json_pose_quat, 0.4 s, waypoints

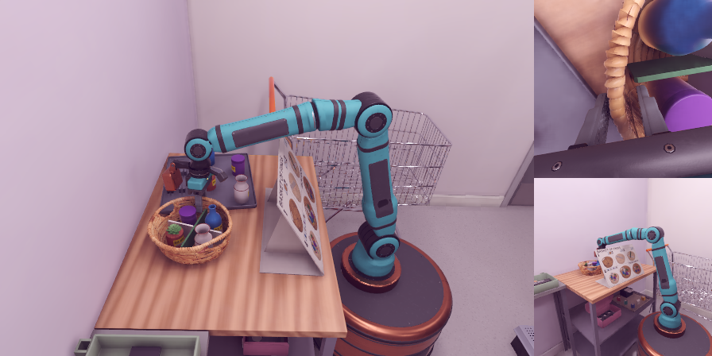R 634 429 911, -3 12 -99, -27 95 12, 32. Base. Camera 50 1181 1692, 34 -74 -58, -90 -43 3
{"arm": {"position": [0.634, 0.429, 0.911], "rotation": [0.009, 0.139, -0.988, -0.060], "gripper": 0.032}, "base": [0.000, 0.000, 0.000]}

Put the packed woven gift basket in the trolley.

{"arm": {"position": [0.633, 0.431, 0.898]}}
